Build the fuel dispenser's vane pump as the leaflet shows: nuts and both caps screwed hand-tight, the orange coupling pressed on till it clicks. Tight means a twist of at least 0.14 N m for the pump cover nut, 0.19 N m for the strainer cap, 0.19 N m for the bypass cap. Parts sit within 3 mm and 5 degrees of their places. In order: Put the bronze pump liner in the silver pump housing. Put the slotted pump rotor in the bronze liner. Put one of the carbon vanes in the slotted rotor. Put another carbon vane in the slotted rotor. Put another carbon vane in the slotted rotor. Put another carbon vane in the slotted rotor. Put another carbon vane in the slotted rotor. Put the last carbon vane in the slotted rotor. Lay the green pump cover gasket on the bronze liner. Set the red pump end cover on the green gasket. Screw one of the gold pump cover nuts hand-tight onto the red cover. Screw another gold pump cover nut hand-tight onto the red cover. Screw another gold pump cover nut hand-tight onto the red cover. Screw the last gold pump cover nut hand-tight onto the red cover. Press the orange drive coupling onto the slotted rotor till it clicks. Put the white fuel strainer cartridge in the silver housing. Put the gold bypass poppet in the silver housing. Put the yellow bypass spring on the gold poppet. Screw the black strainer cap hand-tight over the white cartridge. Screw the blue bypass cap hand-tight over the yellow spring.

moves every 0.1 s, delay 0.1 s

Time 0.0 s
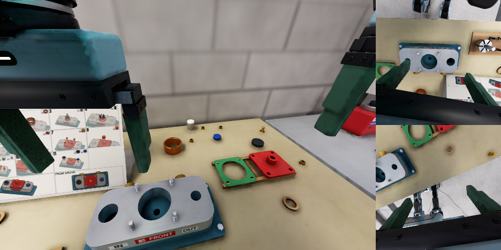C531 R557523283499600500600501500110e619506257 L472533278500600500400500499110e401505271

hold
B503497504
B510491515
B518483529
B525477540
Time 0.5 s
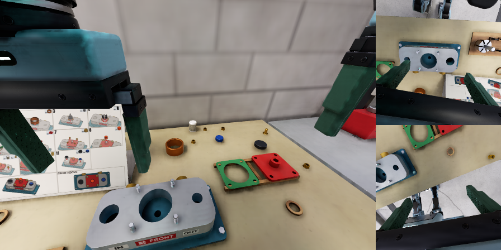C530 R557523283500600500600500500110e619506256 L472533278500600500400500499110e401505272

B529474545
B529474545
B525477539
B518483528
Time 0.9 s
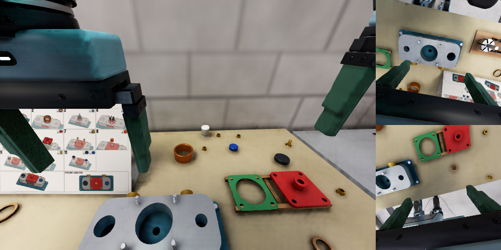C531 R557523283499600499600501500110e618506254 L472533278500600500400500499110e400504271

B509492514
hold
hold
hold
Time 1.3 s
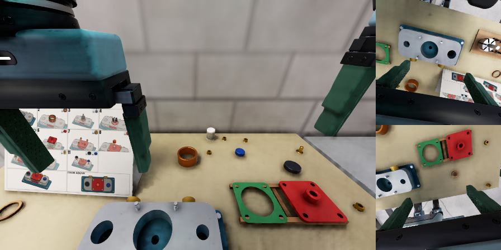C531 R557523283499600499600501500110e619506257 L472533278500600500400500499110e401505271

hold
hold
hold
hold
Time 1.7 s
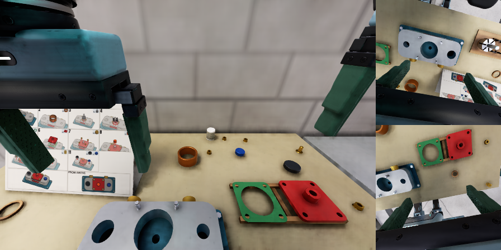C531 R557523283499600500600501500110e619506257 L472533278500600500400500499110e401505271

R511506500e509505493 L504506512500500500460
R523513500500501500500e518511487 L510513525500500500460
R533521501e524519484 L515521534500500500460
R537528501500501500500e528526482 L516527539500500500460
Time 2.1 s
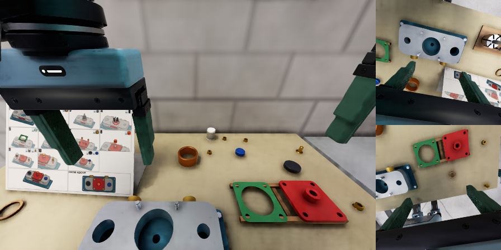C531 R563527283499600500600501499110e623508254 L474536285500600500400500499083e403506273

R538532500e527530481 L516530541500500500460
R538532500500502499500e525529478 L516530541
R538532500 L516531541
R536532500500501500500 L515531541
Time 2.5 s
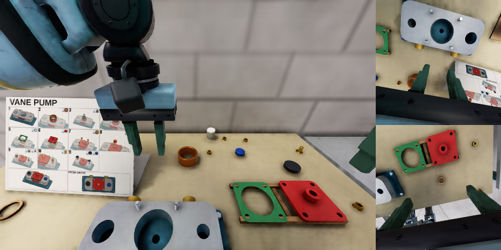C531 R580541283500600500600500497110e635521246 L481549303500600499400500499036e410513281

R535534500500501500500 L516532541
R534534500 L516532541
R526528500500501500500 L516532541e524516511
R517520500 L516532540e526514509
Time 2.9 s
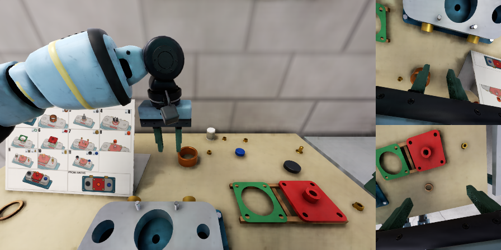C531 R595556283500600500600500496110e642534235 L488564321500600499400500499036e420522287

R508511500500501499500 L515532540
L515533540
L515533539
L515532537
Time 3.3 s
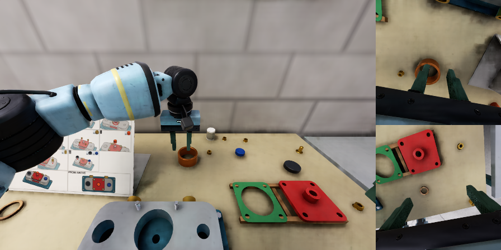C531 R598560283500600500600500495110e644537231 L494578338500600499400500499036e433530292

L512528530
L509521522
L505511512
hold
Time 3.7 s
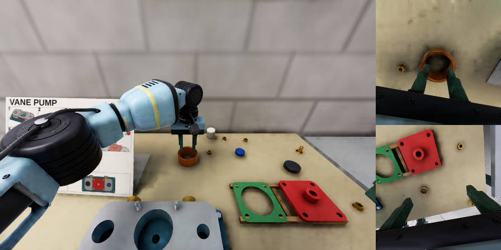C531 R598560283500600500600500494110e644537231 L499589350500600499400500499036e448538293

hold
hold
L499509500501501499500
L498518501
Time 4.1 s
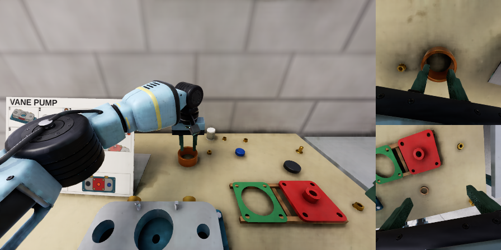C531 R598560283500600500600500494110e644537231 L499590350500600500400500499036e449539293

R500500500 L499521501
L500519500
L501512500
L500504500500500500519
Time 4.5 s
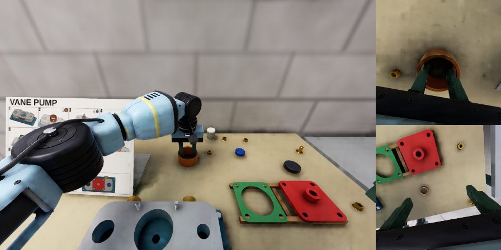C531 R598560283500600500600500494110e644537231 L498598351501600500400501500036e447543293

hold
L500498500
hold
hold
hold
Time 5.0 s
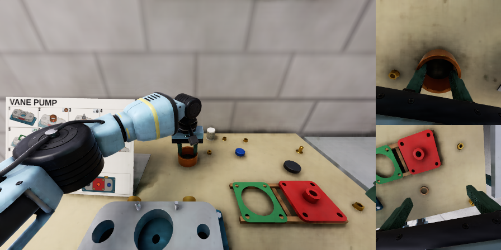C531 R598560283500600500600500494110e644537231 L498598351500600500400500500046e447544293

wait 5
L498487492e490487500
L495475483e479479500
L491467471e467478499
L489466461
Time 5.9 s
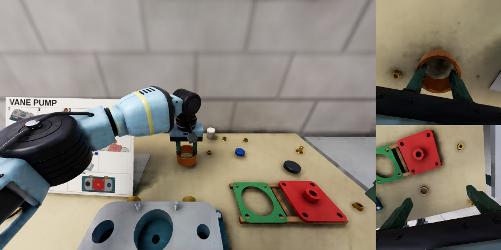C531 R598560283500600500600500494110e644537231 L497592345500600501400500500046e443539293

L489466457
L488468454
L488469453e469480491
L487471453e473480490
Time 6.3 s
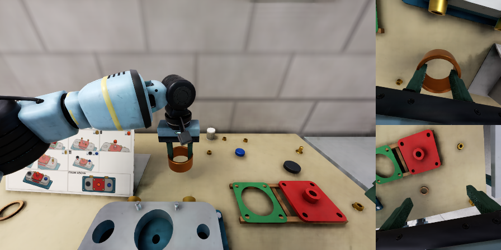C531 R598560283500600500600500494110e644537231 L492579326501600501400501500046e426531291

L487473452e475481489
L487476450
L487480449
L487486449
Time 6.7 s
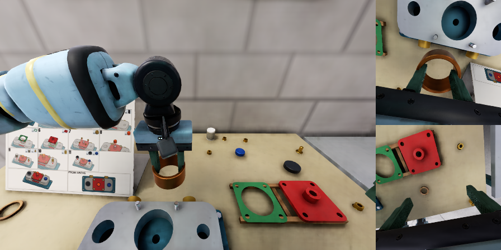C531 R598560283500600500600500494110e644537231 L487568305501600501400501500046e415523286

L488500451
L489513455e485501494
L492522470e490504497
L496523486
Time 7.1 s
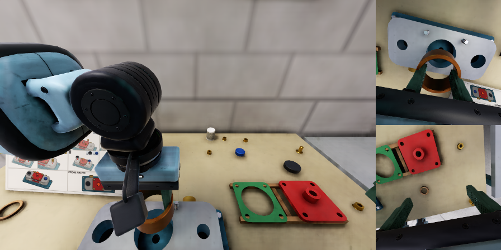C531 R598560283500600500600500494110e644537231 L482570285501600501400501500046e406522283

L499515496
L500504499
hold
hold
hold
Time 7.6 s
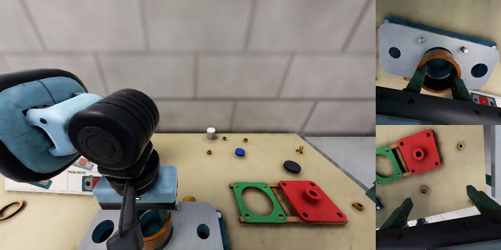C531 R598560283500600500600500494110e644537231 L481576282501600501400501500046e405524283

L501505501499500501500
L501512501499499501500
L501512500
L500509499
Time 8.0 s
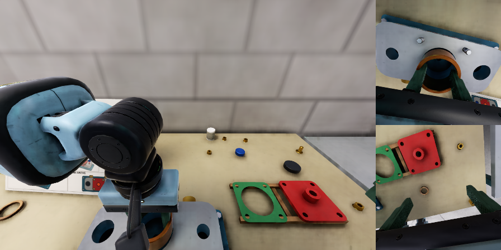C531 R598560283500600500600500494110e644537231 L482580283500600500400500499046e406526284

hold
L500501500
hold
L500498500
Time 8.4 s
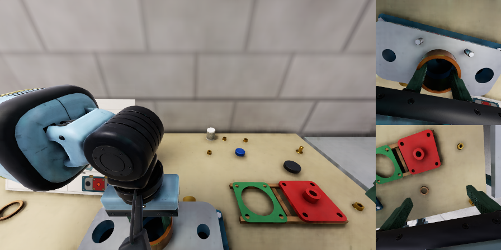C531 R598560283500600500600500494110e644537231 L482582283500600500400500499046e406527284

hold
L500503500
L500512500
L500518500
L500519500
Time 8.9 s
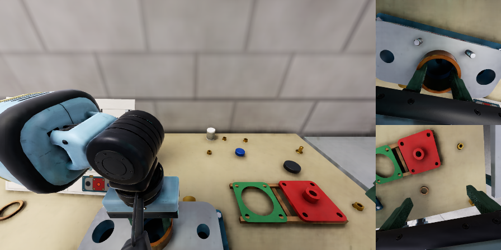C531 R598560283500600500600500494110e644537231 L482584283500600500400500499046e406529285

L500514500
hold
L500500500
hold
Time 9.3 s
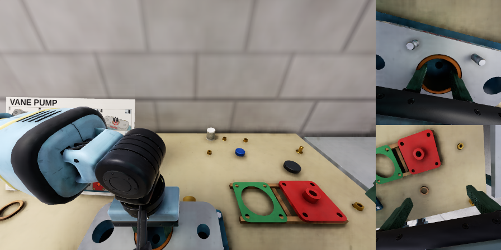C531 R598560283500600500600500494110e644537231 L482590283500600500400500499046e406532286

hold
L500500500500500500490
hold
hold
hold
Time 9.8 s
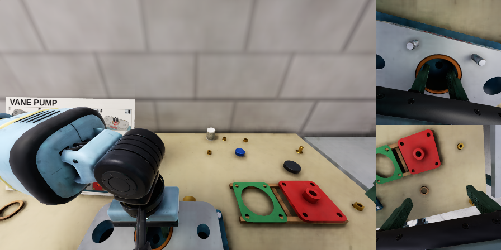C531 R598560283500600500600500494110e644537231 L482590283500600500400500499036e405532286

hold
hold
L500486500
L497473500500500500504
L479470501e480485486
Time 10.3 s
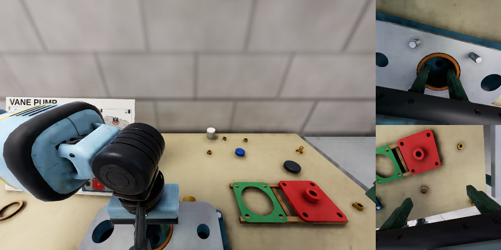C531 R598560283500600500600500494110e644537231 L482586283500600500400500499036e406531285

L460475502e462491477
L450479502e455497471
L447483502e454502467
L447485503e457506465
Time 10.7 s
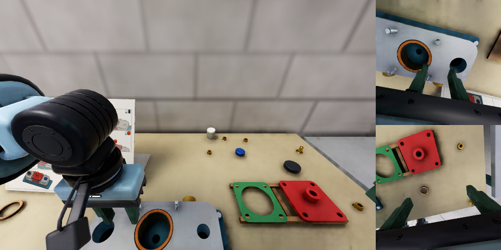C531 R598560283500600500600500495110e644537231 L464576283501600500400501499040e391527276

L447487503500500501500e460507463
L446488502e464508461
L445488502e468510460
L445489503e471512460
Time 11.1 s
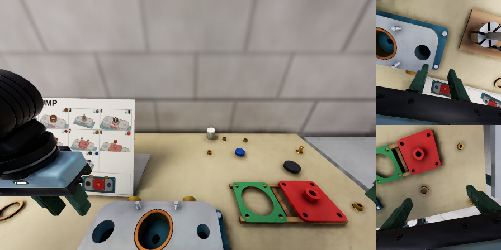C531 R598560283500600500600500495110e644537231 L441570284500600500400500499040e373530259

L447491503e476512462
L456496502
L468500502
L483501501
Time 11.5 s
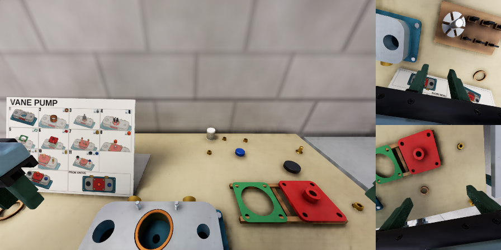C531 R598560283500600500600500494110e644537231 L420567284501600500400501499040e362536243

hold
hold
hold
B499500500
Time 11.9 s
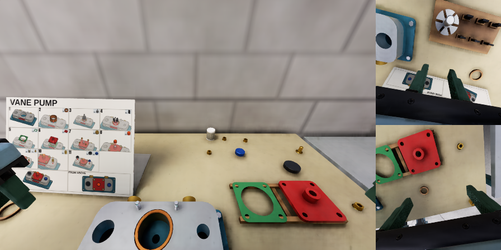C531 R598560283500600500600500494110e644537231 L417567284500600500400500499040e361537240

B490500500
B475500500
L500498497 B461501500
B454501500
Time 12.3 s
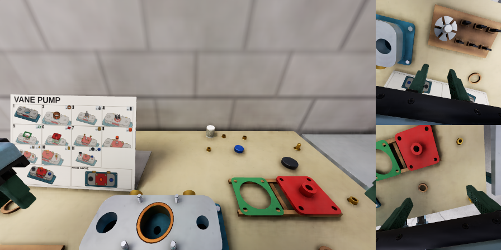C531 R598560283500600499600500494110e644537232 L417567284500600499400500499040e361537241

B457500500
B470500500
B486500500
hold
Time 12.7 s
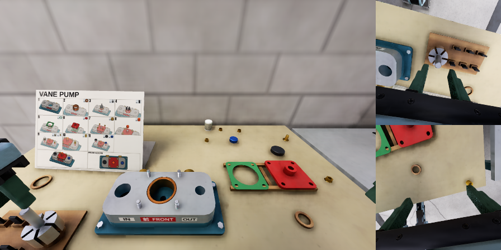C530 R598560283500600500600500494110e644538233 L417567285500600500400500499040e361537242

hold
hold
hold
hold
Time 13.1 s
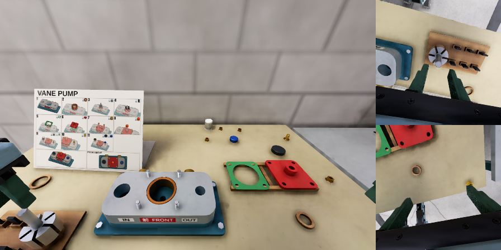C531 R598560283500600500600500494110e644537231 L417567285500600500400500499040e361537240

hold
hold
L500509498
L500517497
L500521498
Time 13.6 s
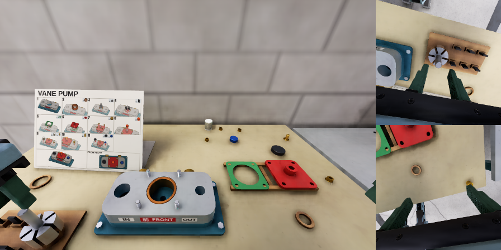C531 R598560283500600500600500494110e644537231 L417569284500600500400500499040e360538240

L500521500500501500500
L500519500
L500516500
L500510500
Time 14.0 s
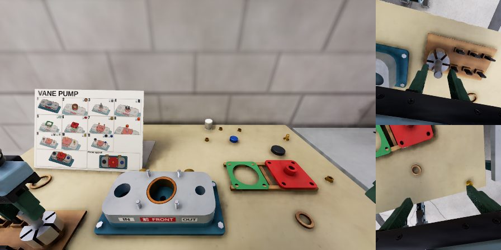C531 R598560283500600500600500494110e644537231 L417578284500600500400500500040e359541238

hold
hold
L501500500500500500460
hold
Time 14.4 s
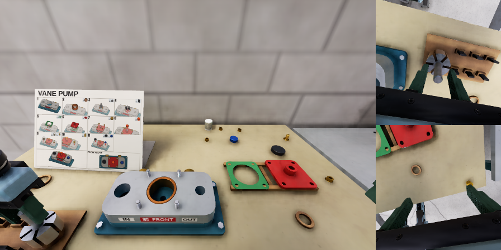C531 R598560283500600500600500494110e644537231 L417580284500600500400500500040e359542237

L500500500
hold
hold
hold
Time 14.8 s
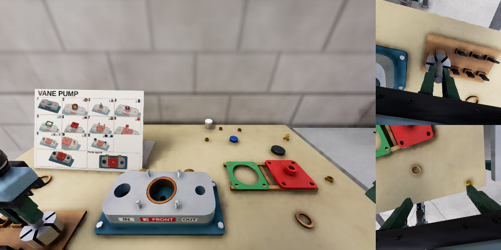C531 R598560283500600500600500494110e644537231 L417580284500600500400500500016e359542238

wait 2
L500488500
L502475500
L514466504
L529463509e516478531
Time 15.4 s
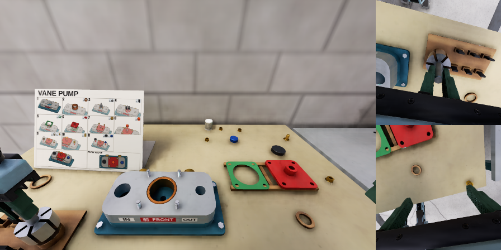C531 R598560283500600500600500494110e644537231 L419574284500600499400500500016e360540239

L540469513e524475539
L545477514e528479541
L547483515e531480539
L548486515e535480537
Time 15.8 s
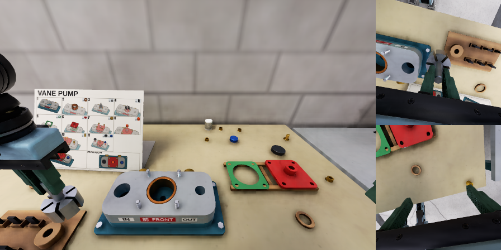C531 R598560283500600500600500494110e644537231 L436562290500600500400500500016e370531255

L549488515e537483535
L549490515e539485532
L549493515e541487529
L549495515e543488526
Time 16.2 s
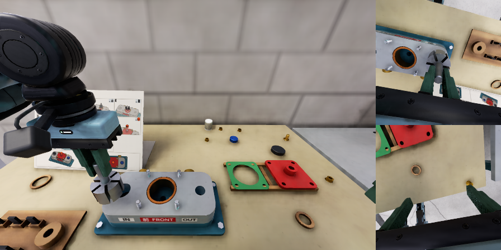C531 R598560283500600500600500494110e644537231 L457558297500600500400500500016e386523271

L549498515e543491523
L546502514e541495520
L535508511e532500515
L522511507e519503509
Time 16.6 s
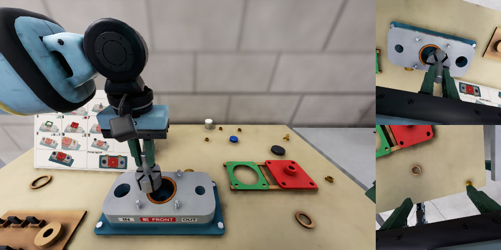C531 R598560283500600500600500494110e644537231 L478559304500600500400500500016e405520281

L510507503e507503504
Le502500501
L499498500
hold
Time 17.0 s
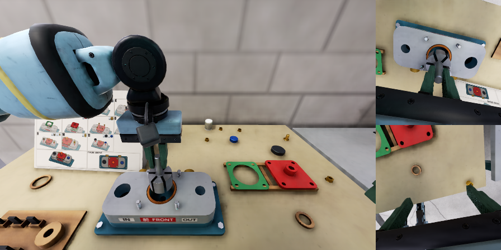C531 R598560283500600500600500494110e644537231 L482562305500600500400500500016e411521284

L500498500
hold
L500503500
L499512500
L498516500499499500500
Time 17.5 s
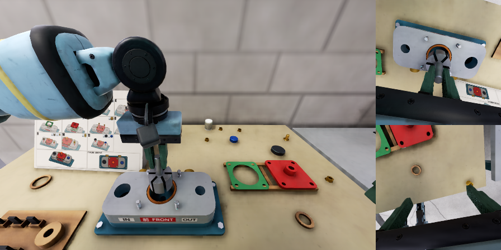C531 R598560283500600500600500494110e644537231 L482563305500600500400500500016e410522284

L498513500
L500512499
L500514498
L500514498
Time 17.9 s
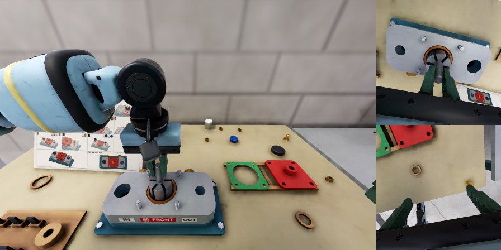C531 R598560283500600500600500494110e644537231 L482570305500600499400500499016e409526285

L500511499e498503500
L500506499e499502500
Le500500500
hold
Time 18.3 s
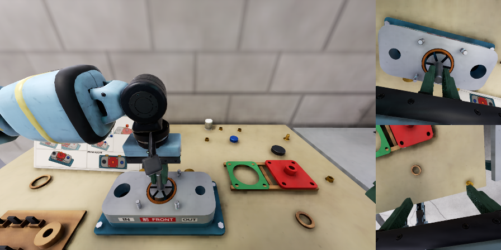C531 R598560283500600500600500494110e644537231 L481576305500600499400500499016e408528285

L500498500
hold
hold
L500503500
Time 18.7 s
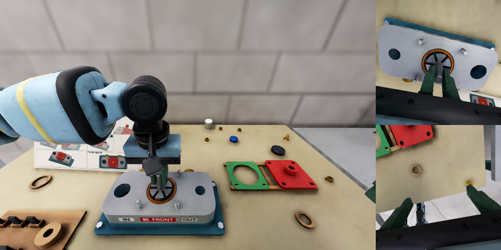C531 R598560283500600500600500494110e644537231 L481576305500600499400500499016e408528286

L500508500
L500506499
L500500499
hold
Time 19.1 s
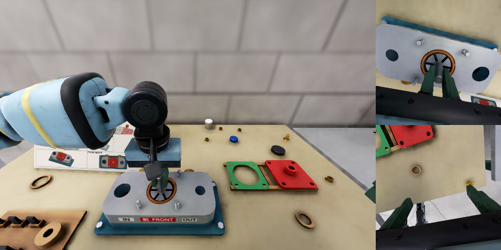C531 R598560283500600500600500494110e644537231 L482579305500600499400500499016e408529286

hold
L500501500499501500512
hold
L500501499500500500500
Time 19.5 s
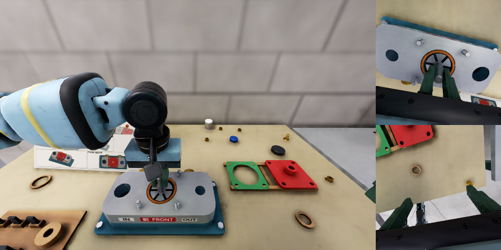C531 R598560283500600500600500494110e644537231 L482579305500600499400500499024e408530286

hold
hold
hold
hold
L500500501
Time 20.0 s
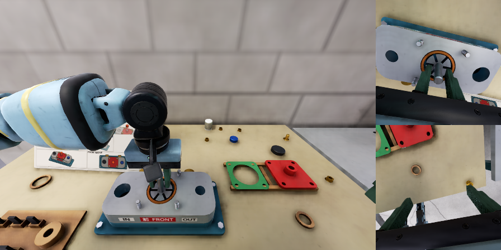C531 R598560283500600500600500494110e644537231 L482579305500600500400500499028e408530286

hold
hold
hold
L500493500
L500485500
